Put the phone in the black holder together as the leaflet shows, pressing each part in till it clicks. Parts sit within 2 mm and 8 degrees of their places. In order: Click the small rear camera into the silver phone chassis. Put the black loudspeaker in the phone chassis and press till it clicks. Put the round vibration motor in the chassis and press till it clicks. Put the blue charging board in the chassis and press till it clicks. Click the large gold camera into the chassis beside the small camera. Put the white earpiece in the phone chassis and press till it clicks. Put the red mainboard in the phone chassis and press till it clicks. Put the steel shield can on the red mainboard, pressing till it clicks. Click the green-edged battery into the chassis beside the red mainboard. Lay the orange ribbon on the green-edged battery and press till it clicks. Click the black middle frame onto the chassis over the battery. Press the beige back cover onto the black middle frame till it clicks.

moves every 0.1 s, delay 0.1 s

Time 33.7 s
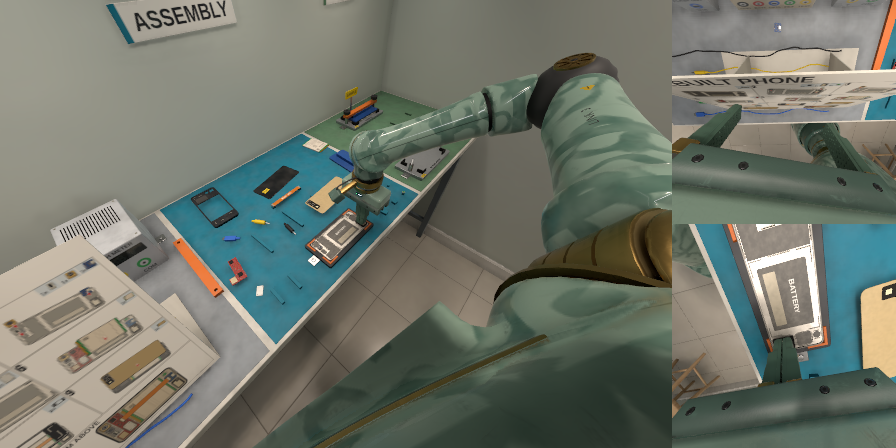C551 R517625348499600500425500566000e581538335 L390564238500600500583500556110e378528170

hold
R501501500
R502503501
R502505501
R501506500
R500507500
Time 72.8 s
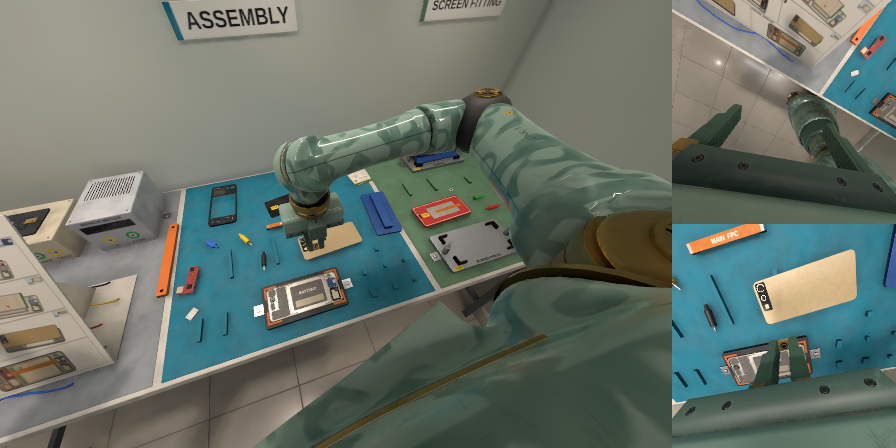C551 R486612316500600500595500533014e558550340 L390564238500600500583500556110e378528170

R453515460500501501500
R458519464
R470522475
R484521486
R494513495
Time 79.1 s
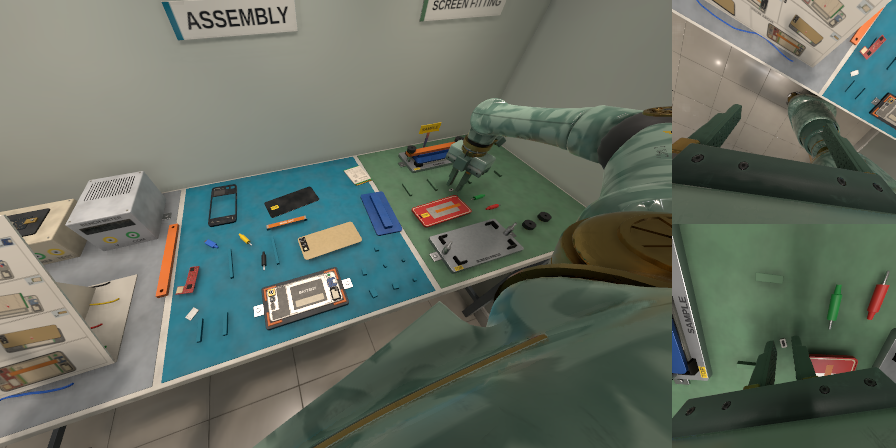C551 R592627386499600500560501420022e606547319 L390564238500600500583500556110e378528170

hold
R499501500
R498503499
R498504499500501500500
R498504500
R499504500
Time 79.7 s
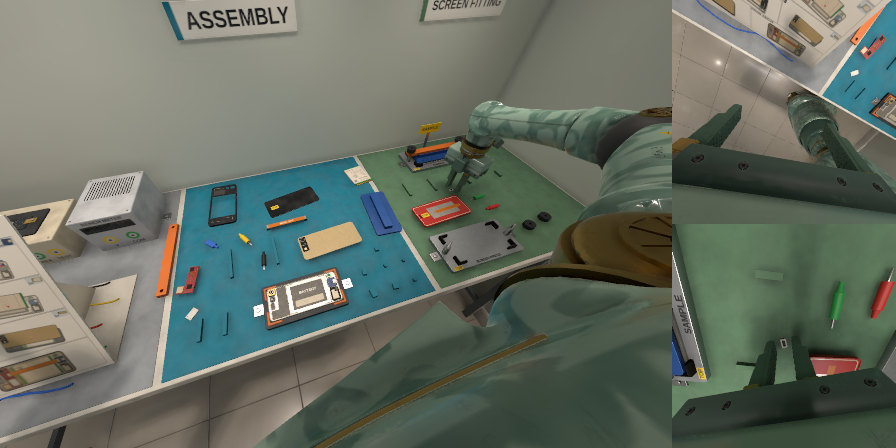C551 R591628385499600500559501420022e605547319 L390564238500600500583500556110e378528170

R500505500
R500505499
R500505499
R500500500
hold
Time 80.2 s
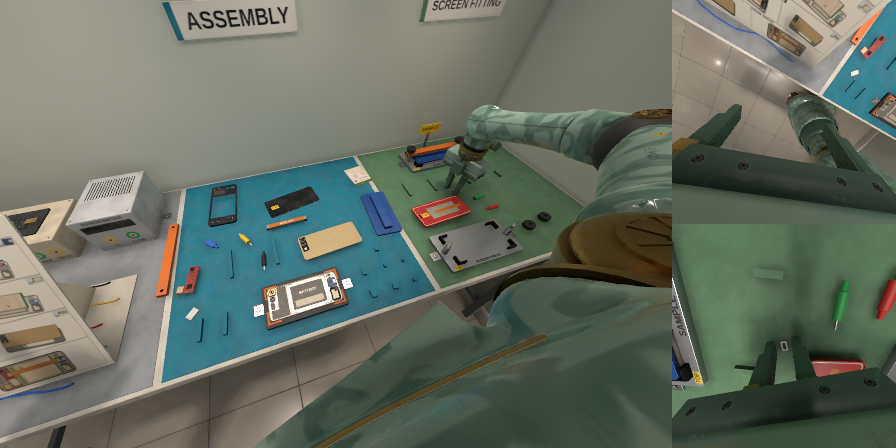C551 R591630386499600500559501420021e605548320 L390564238500600500583500556110e378528170

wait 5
R500499500
hold
hold
R500499499500500500478
hold
R500499500
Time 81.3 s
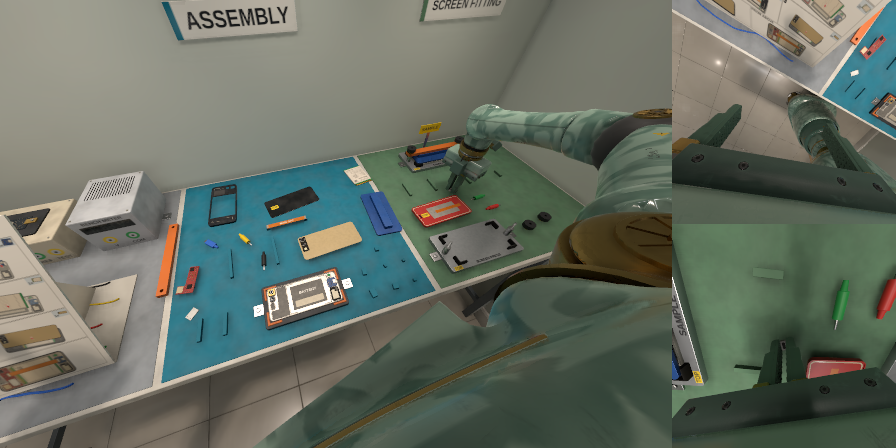C551 R591630385499600500559501420007e605548319 L390564238500600500583500556110e378528170

hold
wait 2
R497486497500499500500
R491473492500497500500
R477468480500492500500
R463470470500488500500
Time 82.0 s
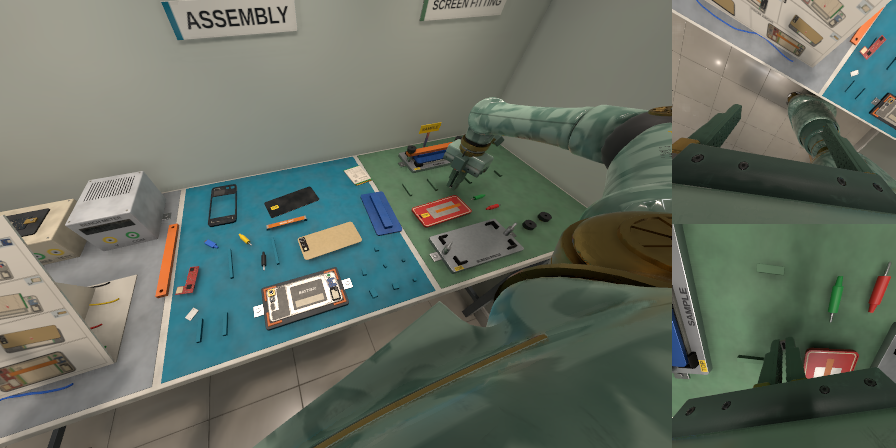C551 R589624384499600501561501421007e607546317 L390564238500600500583500556110e378528170

R456475464500485500500
R453482461499484500500
R451487460499484500500
R450489460499484500500
R450491459499483501500
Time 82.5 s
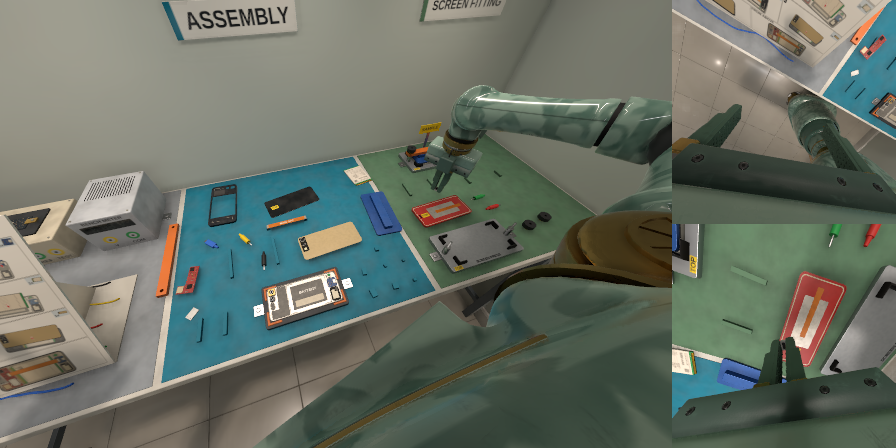C551 R566612365500600501580501440007e613542311 L390564238500600500583500556110e378528170

R449493459499483501500
R449495459499483500500
R449496459499484500500
R449498458499484500500e475506525
R449498458499483500500
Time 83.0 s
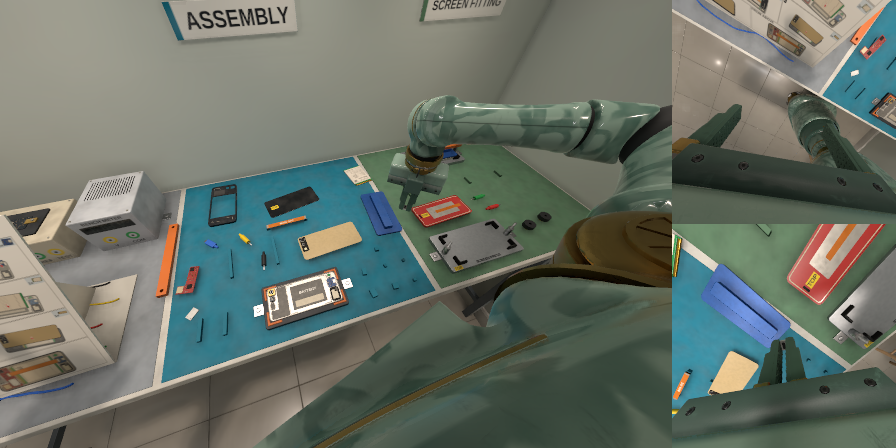C551 R539608343499600501594501467007e607544317 L390564238500600500583500556110e378528170

R449498459499483500500
R449500459499483501500
R449501459500483501500
R449502458500483500500
R449504459500484500500
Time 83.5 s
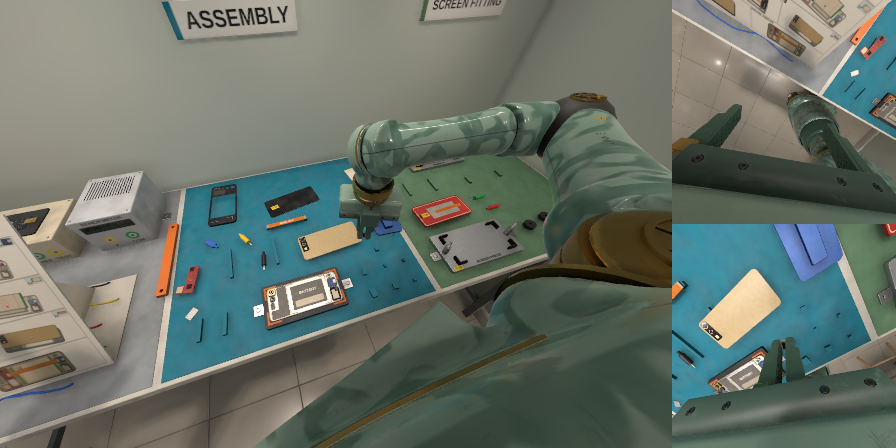C551 R513608321499600501600501498007e584549333 L390564238500600500583500556110e378528170

R449506459500484501500
R452508461499484501500
R457510464499485501500
R467513473500489501500
R479513483500494501500
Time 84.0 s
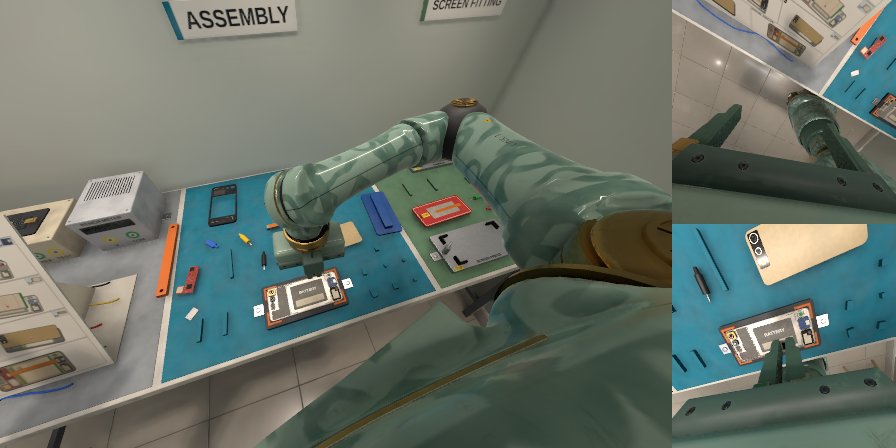C551 R487611299500600500596500527007e548554339 L390564238500600500583500556110e378528170

R491509492
R498503498500499500500
hold
hold
hold
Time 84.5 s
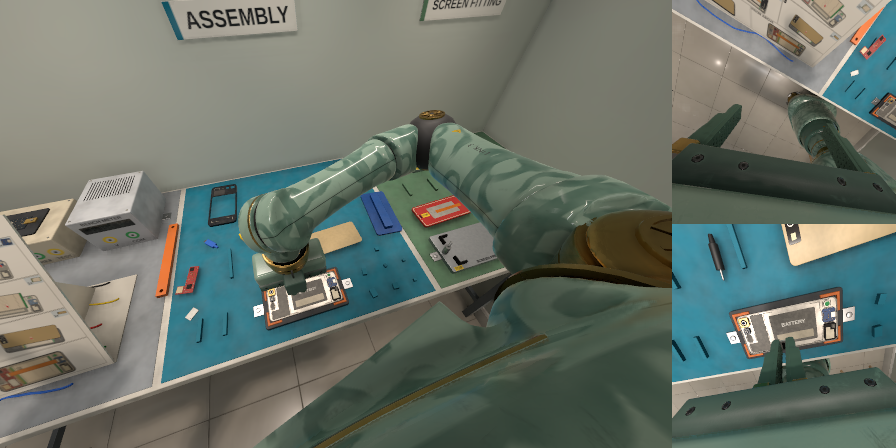C551 R481615295499600500594500533007e540557338 L390564238500600500583500556110e378528170

hold
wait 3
B501504499
B504515498
R499500500 B507529496
B509537495
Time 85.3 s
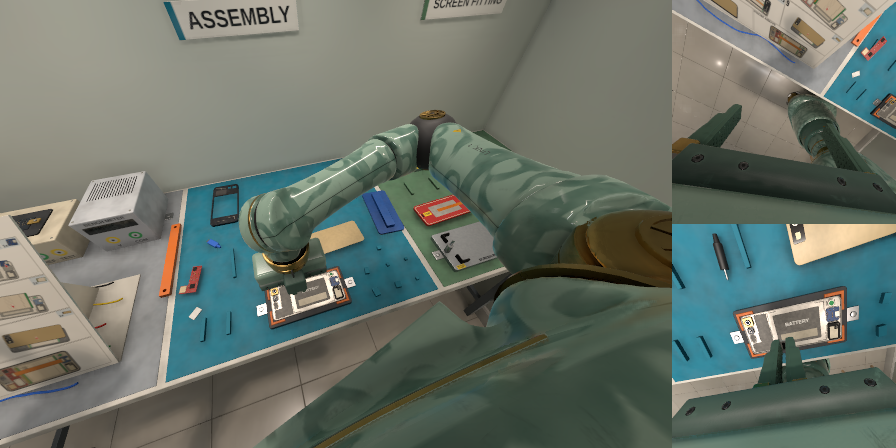C551 R481615295499600500594501533007e540557338 L390563238499600500583501556110e379528170

B509536496
B506525497
hold
hold
hold
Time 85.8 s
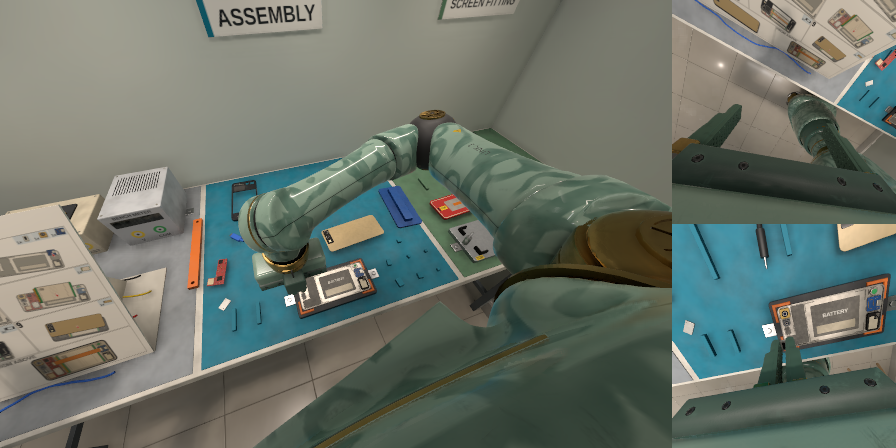C551 R482615295500600501594500533007e540557338 L390564238500600500583500556110e379528170

hold
hold
hold
hold
hold
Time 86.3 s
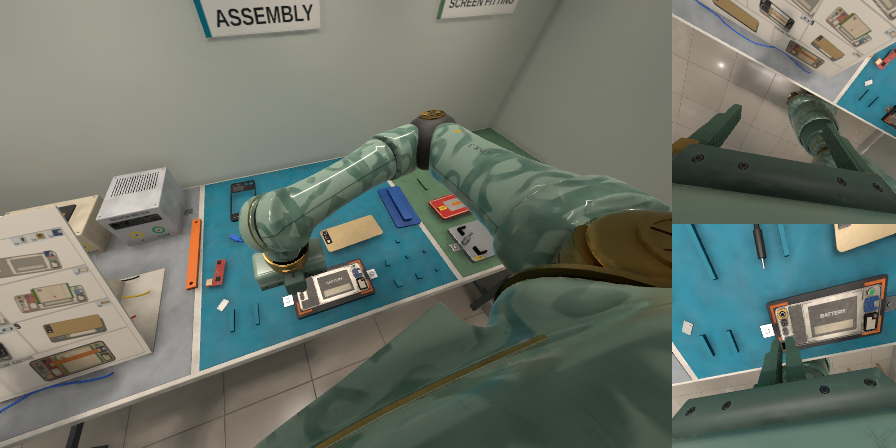C551 R481615295499600501594500533007e540557338 L390564238500600500583500556110e378528170

hold
hold
R502509500
R503518500499500499500
R503521499
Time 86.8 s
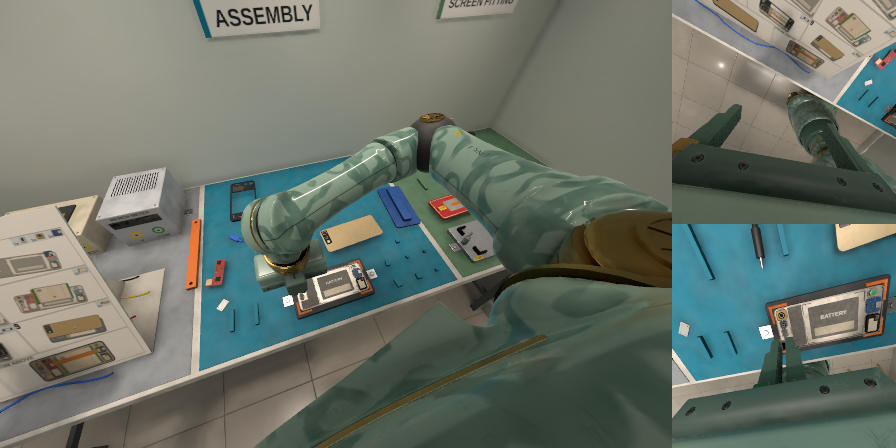C551 R482618295500600500594500533007e540559338 L390564238500600500583500556110e378528170

R502517499
R501510499500500500500
hold
R500500500
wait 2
R500501500
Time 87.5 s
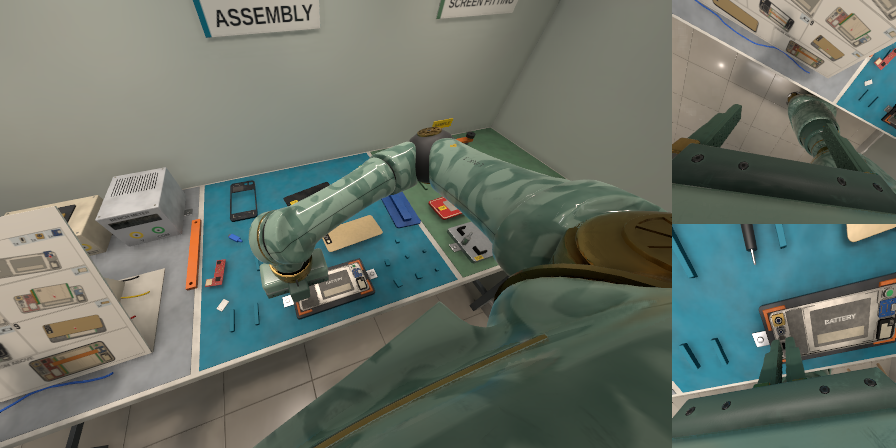C551 R482624295500600499594500533007e542564336 L390564238500600500583500556110e378528170

R499503501
R499504501
R500504500
hold
R501501499500500500510
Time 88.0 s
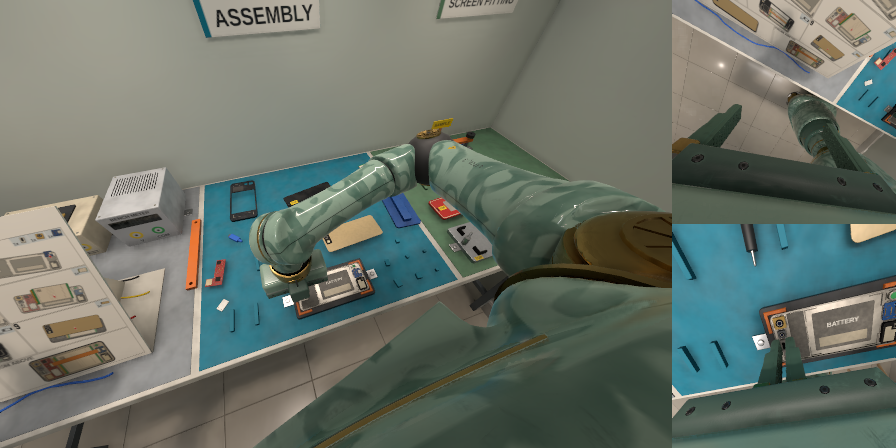C551 R482626295500600499594500533007e542565336 L390564238500600500583500556110e378528170

R501501499499500500508
hold
R500500500500500500500
hold
R500497500
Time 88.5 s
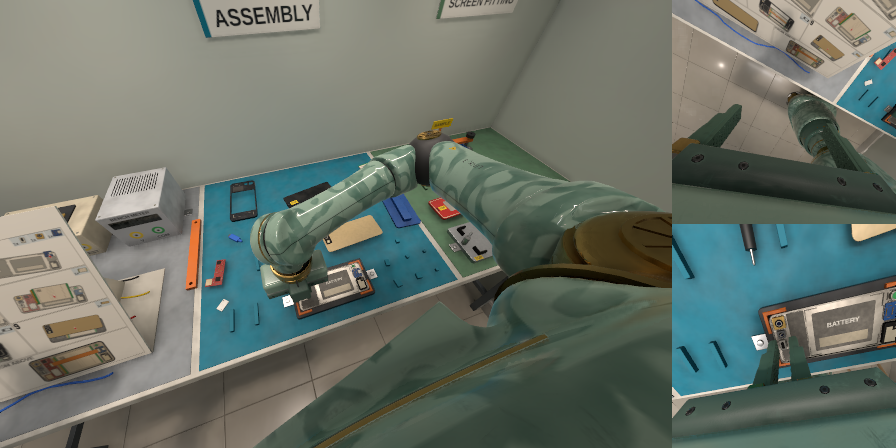C551 R482626295500600499594500533015e542565336 L390564238500600500583500556110e378528170

R500494500
R500495500
hold
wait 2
R501499499
R501499499500500500485
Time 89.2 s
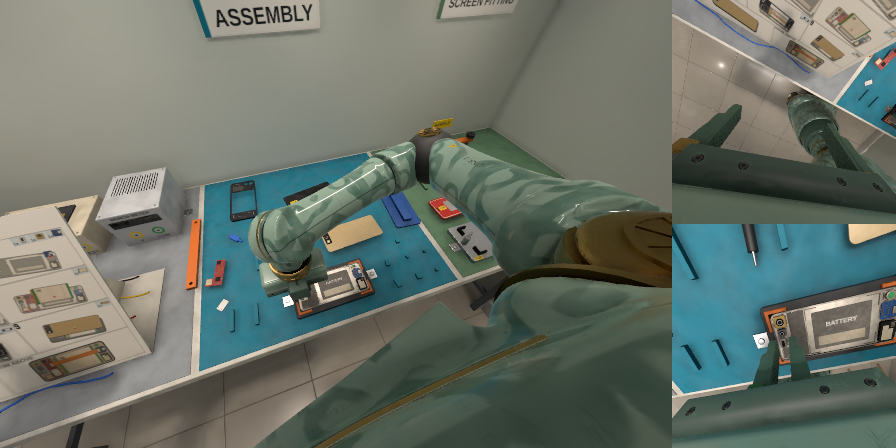C551 R482624295500600499594500533015e542564336 L390564238500600500583500556110e378528170

hold
R500500500
hold
hold
R501501498
R501503496
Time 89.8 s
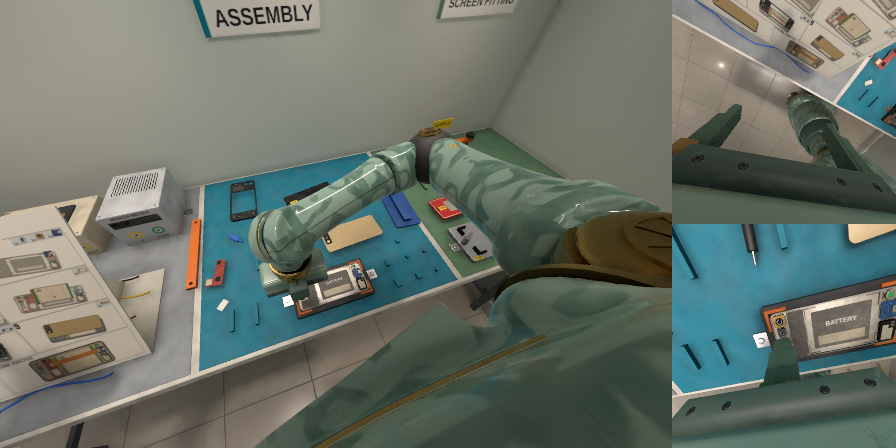C551 R482624295500600499594500533000e542564336 L390564238500600500583500556110e378528170

R501505496
R501505498
R501506499
R501508500
hold
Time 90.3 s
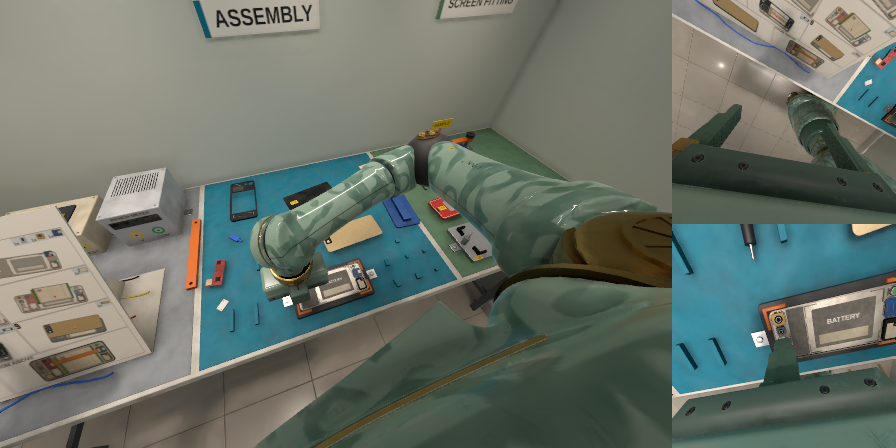C551 R482626294500600500594500533000e541565336 L390564238500600500583500556110e378528170

hold
hold
R499495500500502499500
R495482501500505499521
R482474505500517500500
R471474509500529501525
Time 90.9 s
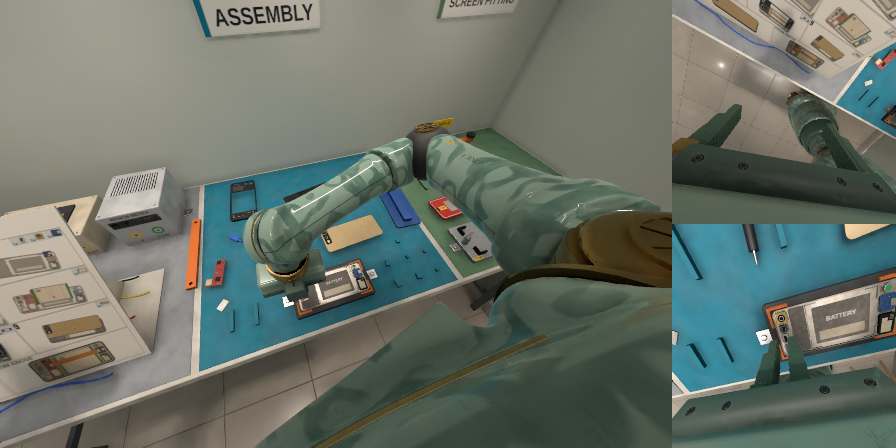C551 R481621295501600500596499527021e540562336 L390564238500600500583500556110e378528169

R464481511500536500500
R461488512500537500516
R461493513500538501500e473492493
R462496512500538501517
R462500512500538501500
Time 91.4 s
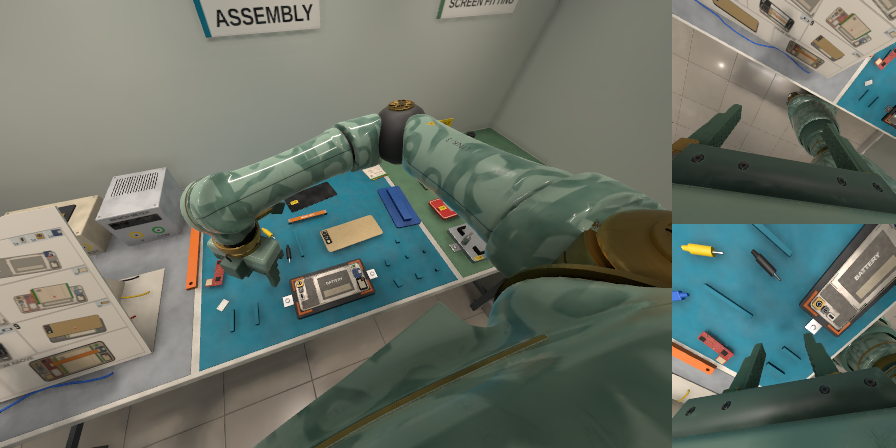C551 R460614301501600499592499461067e525552335 L390564238500600500583500556110e378528170

R461503513500538501512
R461506513500538501500
R463509512501537500500
R465515511501535500500
R468520510501531501500
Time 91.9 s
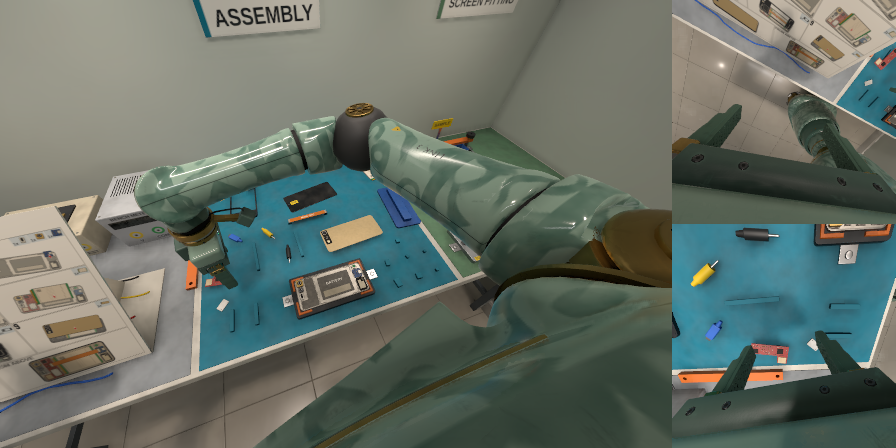C551 R439617307501600499544499410082e510550327 L390564238500600500583500556110e378528170

R479522507500522501500
R489521504500512501500
R496514502501505501500
hold
hold
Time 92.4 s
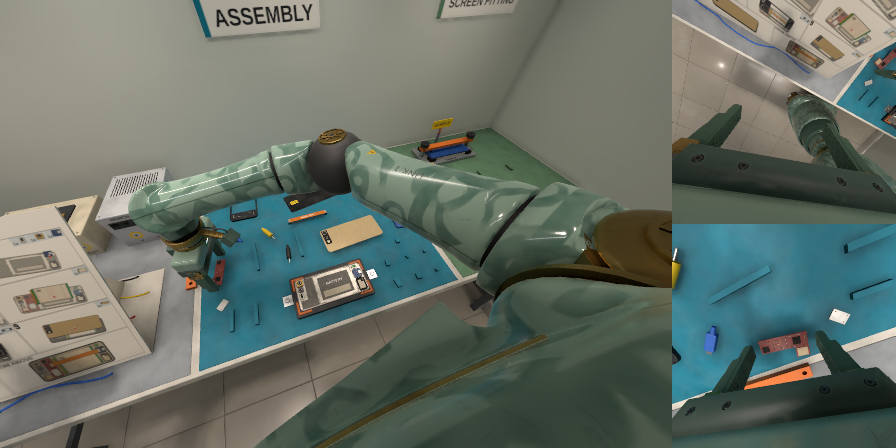C551 R431626310500600499516499401082e501556320 L390564238500600500583500556110e378528170

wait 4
R500500499
hold
hold
hold
R500500500
R500502500500499500500
R500503500
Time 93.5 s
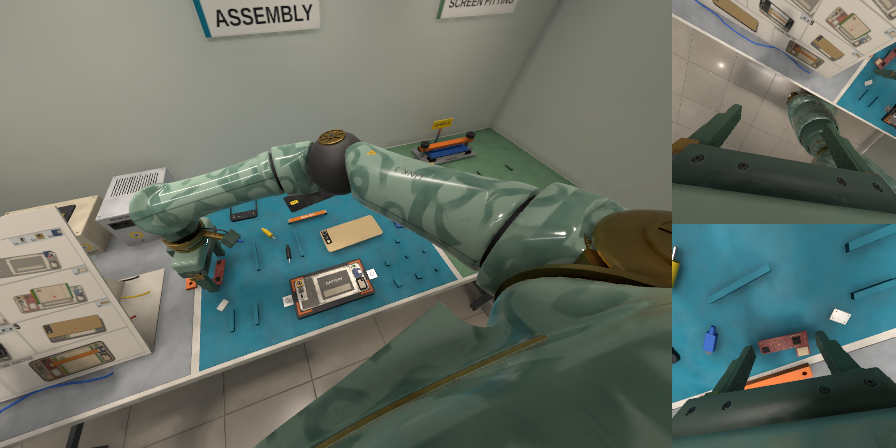C551 R431627310500600500517499401082e501556320 L390564238500600500583500556110e378528170

R500504500500499500500
R500505500
R500505500
R500505500
R500505500
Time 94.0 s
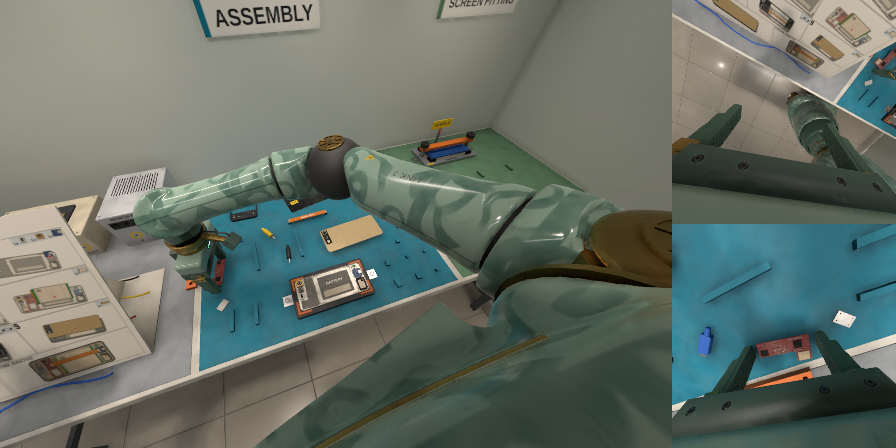C551 R431629310500600499518499402082e501558319 L390564238500600500583500556110e378528170

R501506500
R500500500
R501499500
hold
hold
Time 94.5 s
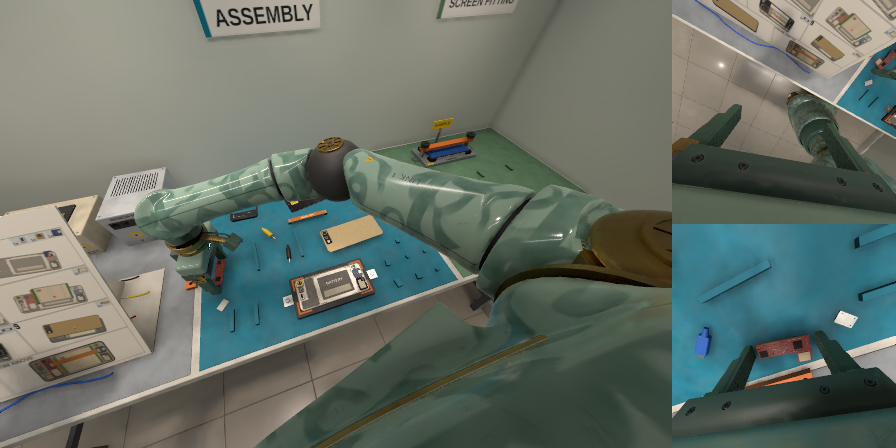C551 R431630310500600499518499402082e501558319 L390564238500600500583500556110e379528170

hold
R500500500
hold
R500496500
R501493500
hold
R500498500500500500468
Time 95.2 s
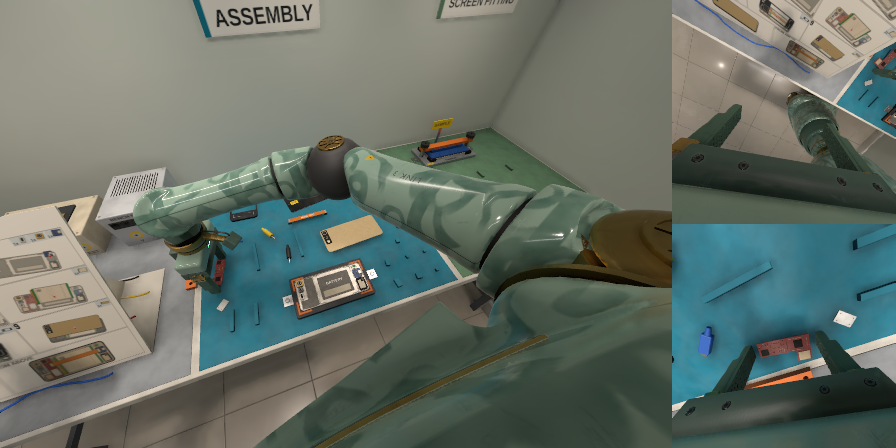C551 R431629310500600499518499402082e501558319 L390564238500600500583500556110e378528170

hold
R500499499
hold
hold
hold
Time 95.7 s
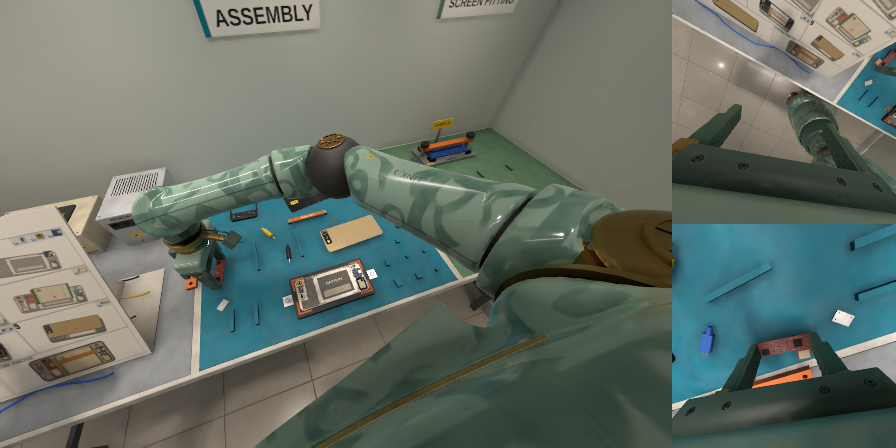C551 R431628310500600499518499402066e501557319 L390564238500600500583500556110e378528170

R504487499
R509474498
R523470495500498500500
R537473492500497500500
R547480490499496500500
